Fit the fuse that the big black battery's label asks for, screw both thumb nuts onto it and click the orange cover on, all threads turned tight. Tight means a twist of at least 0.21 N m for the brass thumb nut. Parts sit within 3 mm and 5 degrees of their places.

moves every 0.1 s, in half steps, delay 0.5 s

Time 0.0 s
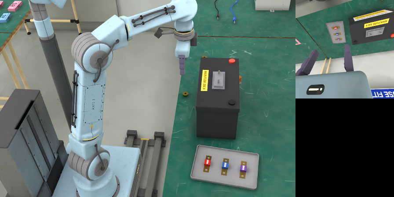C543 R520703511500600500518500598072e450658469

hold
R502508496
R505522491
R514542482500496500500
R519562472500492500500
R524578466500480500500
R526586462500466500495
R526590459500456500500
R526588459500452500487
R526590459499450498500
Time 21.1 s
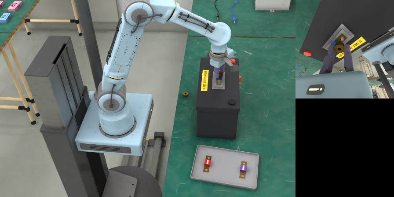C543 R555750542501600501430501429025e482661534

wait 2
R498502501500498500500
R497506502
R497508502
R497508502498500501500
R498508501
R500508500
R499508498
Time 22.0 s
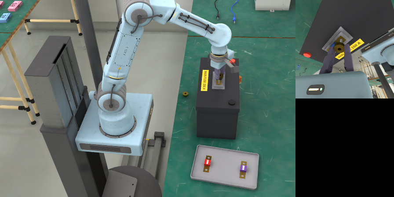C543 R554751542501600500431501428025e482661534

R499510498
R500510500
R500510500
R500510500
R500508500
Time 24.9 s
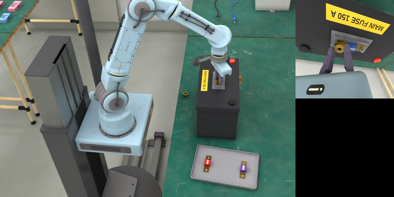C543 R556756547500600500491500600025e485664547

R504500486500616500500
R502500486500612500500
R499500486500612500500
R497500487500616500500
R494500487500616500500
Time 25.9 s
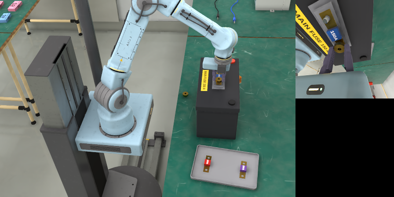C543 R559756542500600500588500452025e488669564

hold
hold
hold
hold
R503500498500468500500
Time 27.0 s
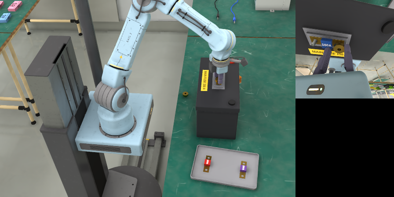C543 R557756541500600500533500406036e488672570

R501498517500382500500
R498500517500380500500
R492500516500384500500
R491500515500384500500
R489500511500384500500
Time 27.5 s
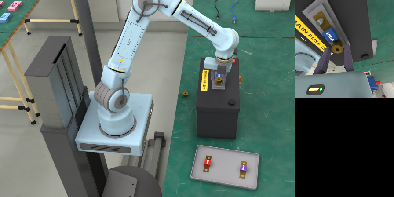C543 R560756543500600500598500481036e489668558

R483500508499384498500e488492481
R484500505499388498500
R484500502500390500500
R485500497500394500500
R485500494500394500500
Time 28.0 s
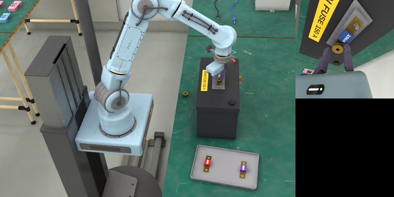C543 R559756547500600500559500581036e487665550

R487500493498396501500
R490500490500398500500
R490500487500398500500
R493500485499398498500
R497500487500400500500
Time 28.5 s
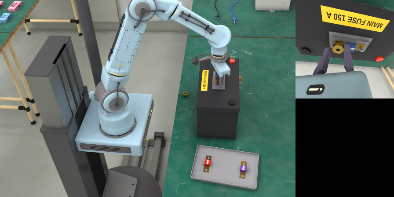C543 R554756548500600500459500591036e484663544

R499500486500400500500
R503500485500402500500
R504500486500402500500
R507500489500408500500
R511500494500416500500
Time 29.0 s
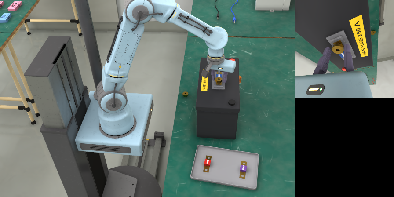C543 R552756545500600500402500517036e483662538

R512500499500434500464e509504498
R506500501500468500500
R501500502500492500500
hold
hold
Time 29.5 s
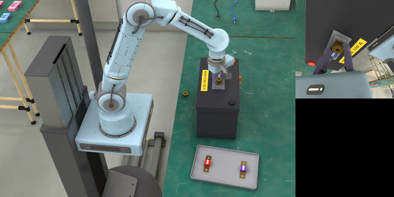C543 R553756541500600500426500433036e484662533

hold
hold
hold
R498500501500534500500
R495500504500568500500
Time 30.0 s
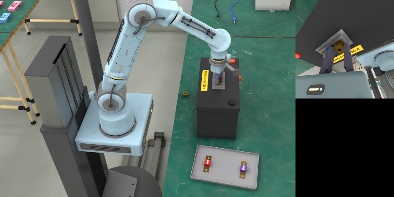C543 R554756541500600500443500418025e485662534

R495500507500586500500
R496500508500596500500
R497500510502602499500
R500500510502604499500
R500500510500606500500
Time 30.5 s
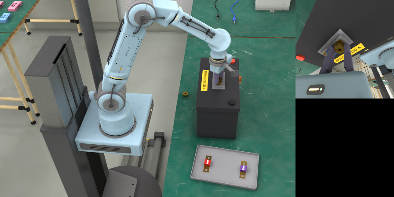C543 R554756542500600500424500435025e484662535

R505500509500600500500
R505500509500604500500
R509500508500606500500
R509500505500606500500
R511500504500606500500e504504528
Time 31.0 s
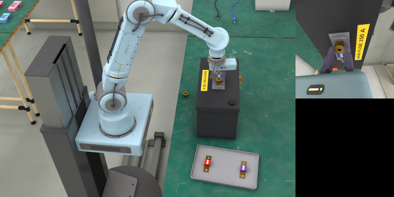C543 R553756545500600500403500524025e483662539

R511500501500606500500
R513500500500608500500
R513500497500610500500
R512500496502610499500
R511500491502612499500
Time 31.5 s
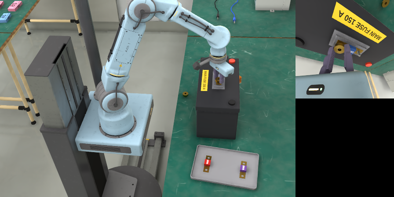C543 R555756547500600500468500595025e485663545

R510500490500612500500e506510531
R509500488500616500500e506510536
R504500486500616500500
R502500486500620500500
R499500486500620500500
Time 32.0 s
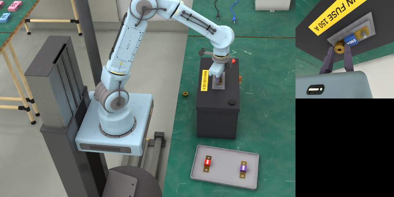C543 R558756546500600500565500576025e487665551

R497500487500618500500
R493502488500618500500
R491502489500616500500e501520550
R491502492500608500500
R491502495500590500500
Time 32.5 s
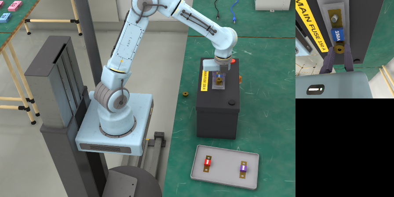C543 R559756543500600500597500475025e488668560

R495502497500560500511
R498500497500528500500
R499500498
hold
hold
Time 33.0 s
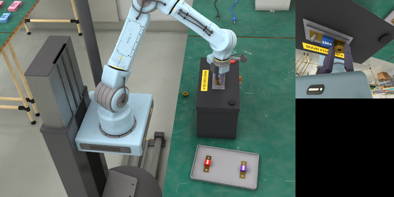C543 R557756541500600500529500404025e488673572

hold
R504502499500466500500
R509500498500432500500
R513500500500406500500
R515500506500390500500
R514498512500382500500
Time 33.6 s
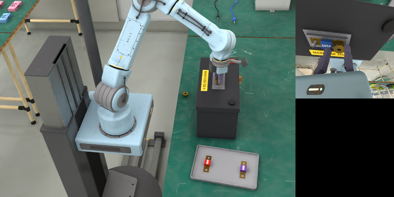C543 R556756541500600500516500401036e488674574

R508498514500384500500
R502500516500384500500
R501500517500384500500
R496500518500382500500
R494498515500384500500
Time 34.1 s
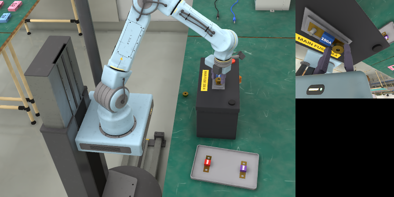C543 R559756541500600500581500441036e489669563

R490500513500382500500
R487500510500384500500
R485500507500384500500e487492480
R484498505500386500500e488492481
R484500502499392498500
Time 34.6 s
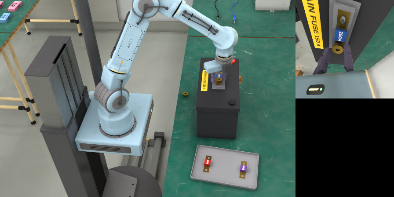C543 R560756546500600500588500547036e488666553

R485500497499394498500
R485500494500396500500
R487500493500396500500
R490500490500398500500
R493498488500398500500
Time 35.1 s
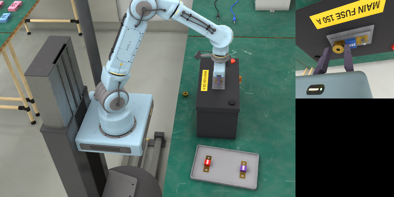C543 R556756548500600500498500600036e485663546

R494500487500400500500
R496500485500400500500
R499500486500402500500
R502500486499402498500
R504500486499402498500
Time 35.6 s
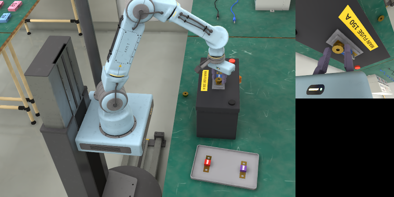C543 R552756546500600500415500553036e483662540

R507500489500408500500
R511500494500416500500
R512500499500436500464e510504497
R506500501500466500500
hold
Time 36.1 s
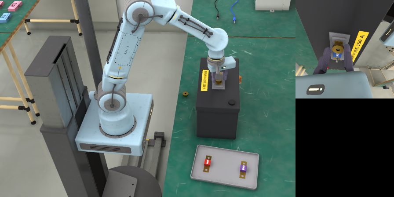C543 R552756542500600500408500462036e483662535

R500500500
hold
hold
hold
hold
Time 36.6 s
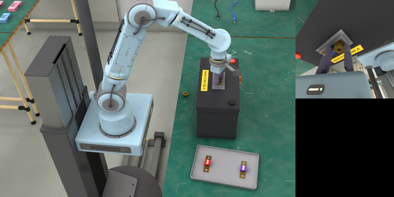C543 R554756541500600500443500418026e484662533

R497500502500532500500
R495500504500566500500
R495500507500588500500
R495500509500598500500
R497500510500600500500
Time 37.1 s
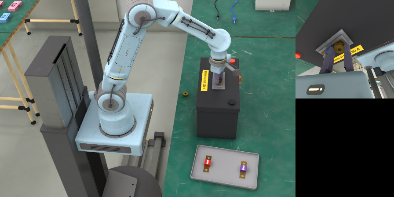C543 R554756541500600500442500418025e485662533

R499500511500602500500
R501500512502602499500
R503500510502602499500
R505500509500604500500
R509500508500606500500
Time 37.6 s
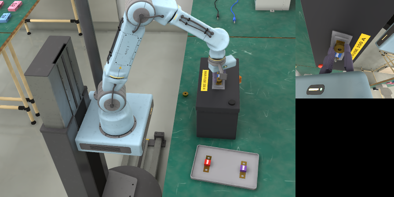C543 R553756544500600500401500485025e483662537

R511500507502606499500e505506526
R511500504502606499500e505506529
R512500503500606500500
R513500500500608500500
R513500497502610499500
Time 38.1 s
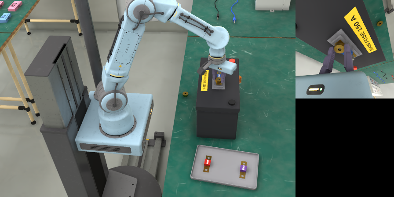C543 R554756546500600500433500574025e484662542

R512500496502610499500
R512500493502612499500
R510500490502614499500
R509500488502616499500
R504502486500616500500e506512533
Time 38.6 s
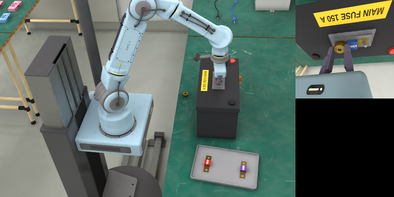C543 R557756547500600500529500596025e486664549

R502502486500616500500e504512538
R499502486500618500500e504512538
R496502485500620500500e503514539
R493502488500618500500e501516543
R491502489500616500500e502518547
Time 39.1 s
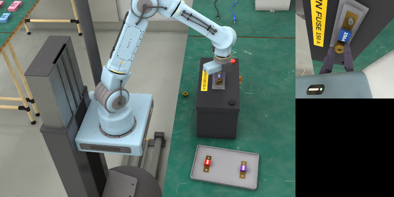C543 R559756545500600500598500519025e488667556

R491502492500608500500
R491502495500592500500
R495502497500562500511
R496502498500528500500
hold
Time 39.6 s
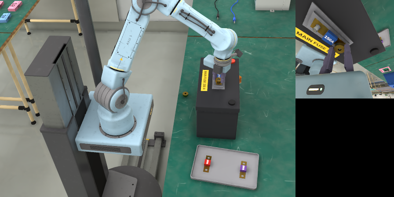C543 R558756542500600500560500420025e488671568

R500500500
hold
hold
hold
R504500499500468500500
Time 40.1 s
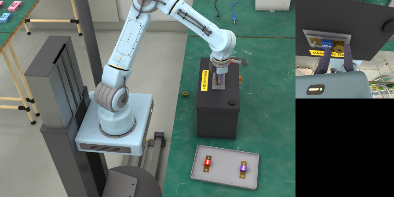C543 R556756541500600500516500401036e488674574

R509500498500432500500
R513500500500406500500
R512500506500392500500
R511498511500384500500
R510498515500382500500
R505500516500382500500
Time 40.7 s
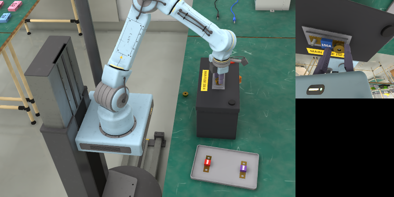C543 R557756541500600500541500409036e489672570

R501500517500382500500
R495498517500384500500
R494498515500384500500
R490500513500384500500
R487500510500384500500
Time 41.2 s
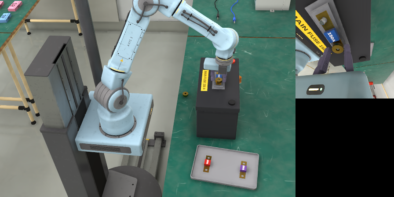C543 R560756544500600500600500493036e489668558

R483500508500384500500
R484500505500388500500e488492481
R486500501499390498500
R485500497499394498500
R485498494500396500500
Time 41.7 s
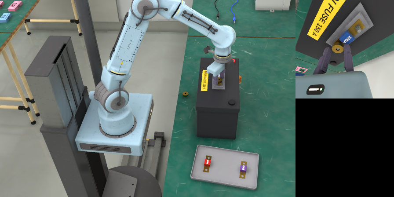C543 R558756548500600500549500587036e487665549

R487500493498396501500
R490500490500396500500
R493500488500400500500
R493500485500398500500
R496500485500400500500
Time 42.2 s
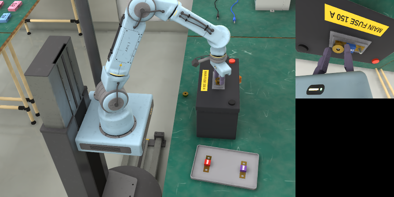C543 R554756548500600500451500587036e484663543

R499500486500402500500
R502500486500402500500
R506500488500402500500
R509500488500406500500
R511500494500418500500e508502494
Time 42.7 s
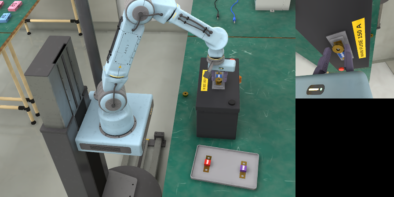C543 R552756544500600500400500508036e483662537

R510500500500436500464
R507500502500466500500
hold
hold
hold
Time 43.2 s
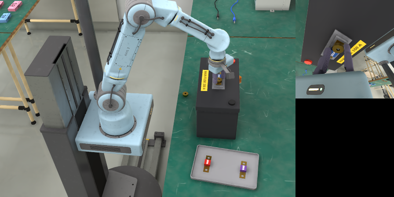C543 R553756541500600500431500428036e484662533

hold
R497500500500500500500
hold
hold
R497500502500532500500
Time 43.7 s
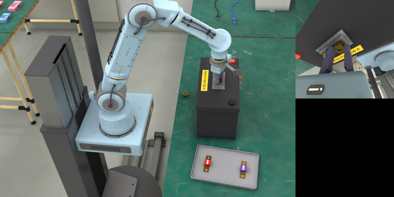C543 R554756541500600500442500418025e485662533

R494500505500566500500
R493500508500588500500
R495500509500596500500
R496500511500602500500
R499500511500602500500
R501500512502604499500
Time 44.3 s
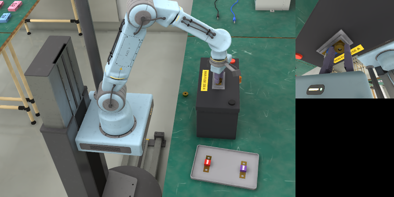C543 R554756542500600500429500429025e484662534

R504500512502604499500
R506500511500602500500
R507500509500604500500
R511500507500604500500e505506526
R512500506500604500500
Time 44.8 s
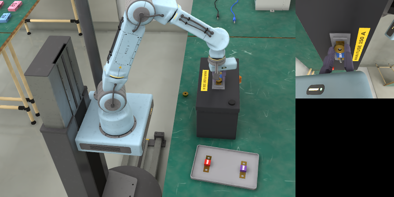C543 R553756544500600500401500514025e484662539

R514500504500606500500
R514500502500608500500
R514500499500610500500
R513500494500610500500
R514500492500612500500
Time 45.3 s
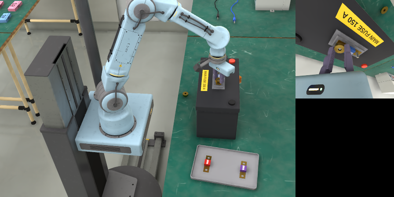C543 R554756547500600500456500590025e484663545

R513500490500614500500e508510532
R510500487500616500500e506510533
R506500485500618500500e505510532
R503500485500620500500e503510533
R500500484500616500500e503512533
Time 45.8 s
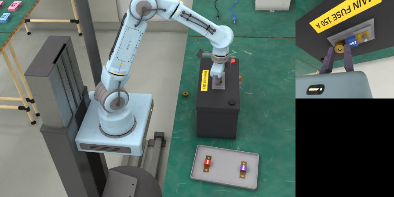C543 R557756547500600500556500583025e487665551

R498502484500616500500e501512537
R493502485500618500500
R490502487500618500500
R490502490498610501500
R489502493498594501500
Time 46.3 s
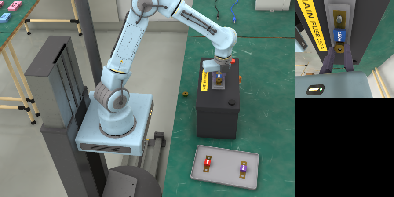C543 R559756544500600500599500488025e488668560

R492502496500564500511
R495502497500530500500
hold
R500500500
hold
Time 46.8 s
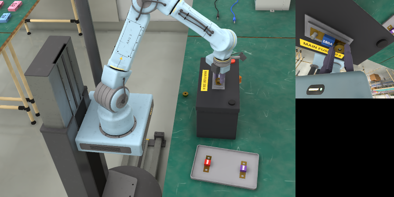C543 R557756541500600500537500407025e488672571

hold
R504500499500470500500
R509500498500436500500
R513498500500412500500
R514500504500396500500
R512500509500390500500
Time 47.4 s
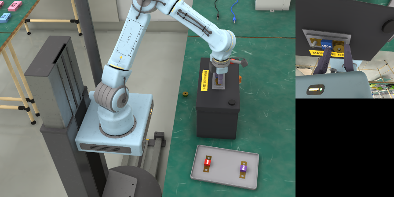C543 R556756541500600500517500401036e488673573

R508498514500390500500
R505498516500388500500
R502500516500388500500
R498500517500390500500
R495498517500390500500
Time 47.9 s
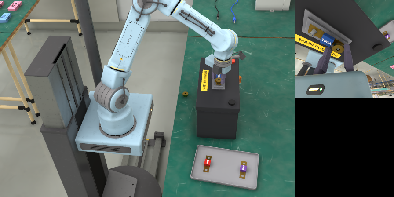C543 R559757541500600500578500438036e489669562

R491500512499388498500
R490500510500390500500e490492480
R487500510500390500500e491492482
R485500507500388500500
R483498501500390500500
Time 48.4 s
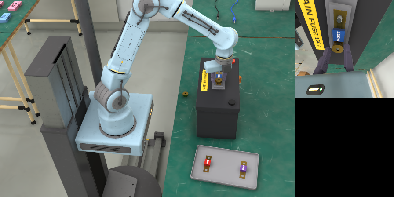C543 R560756546500600500592500538036e488666553

R483500501500390500500
R485500497499390498500
R487500493499396498500
R493500491500408500500
R499500488500426500464
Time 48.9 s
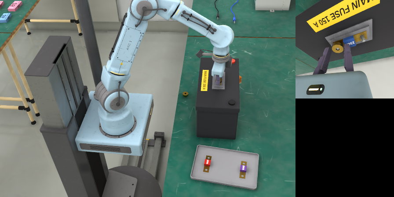C543 R556756548500600500513500599036e485664547

R499500493500456500500
hold
hold
R502500499
hold
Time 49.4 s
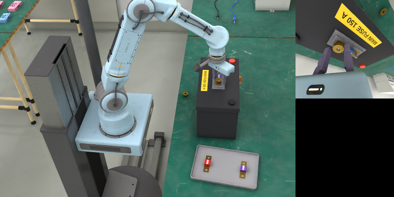C543 R553756546500600500427500568036e484662541

hold
hold
R502500503500532500500
R507500505500566500500
R508500504500586500500
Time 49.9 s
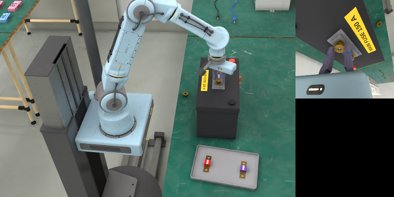C543 R553756546500600500418500558025e484662540

R511500504500600500500
R512500503500606500500e508506529
R513500500500610500500e508508532
R513500497500612500500
R512500496500612500500
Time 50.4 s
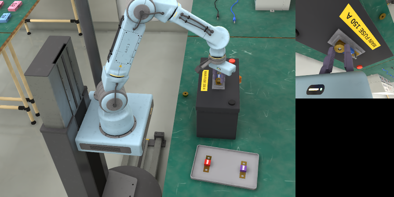C543 R554756547500600500441500581025e484663543

R511500491500612500500
R510500490502616499500
R509500488502616499500
R504500486502618499500
R502500486500614500500e504510535
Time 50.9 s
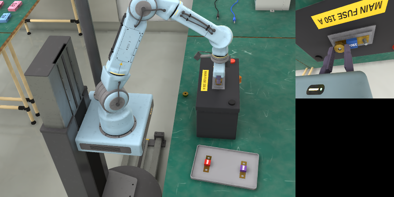C543 R557756547500600500538500592025e486664550

R499500486500616500500e504512540
R497500487500606500500
R496500488500592500500
R495500491500574500500
R496500495500552500500
